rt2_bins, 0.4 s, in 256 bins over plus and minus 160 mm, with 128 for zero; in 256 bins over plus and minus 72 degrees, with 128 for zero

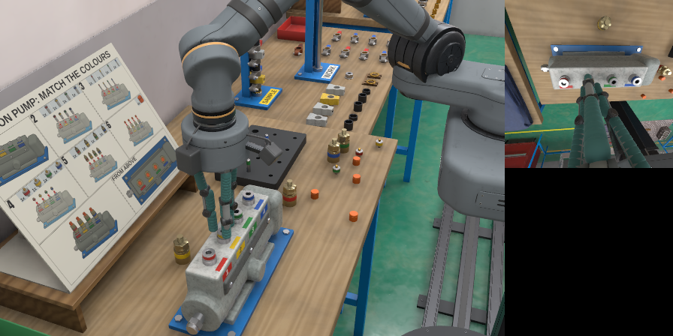R 486 303 922, 0 0 -100, 66 -75 0, 19. Base. Camera 182 950 1512, 30 -78 -56, -94 -34 -3

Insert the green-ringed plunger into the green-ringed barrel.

0 137 94 150 128 128 128 212 128 128 128
